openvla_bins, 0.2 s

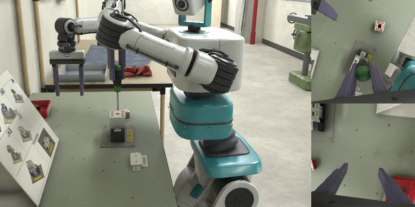R -339 -44 1446, -1 95 31, -100 2 -8, 82. L -142 -100 1345, -1 95 31, 80 -18 57, 29. Base. Camera 538, 1 -95 -31

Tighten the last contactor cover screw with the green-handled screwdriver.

128 128 128 128 128 128 163 128 126 127 128 160 138 38 128 128 128
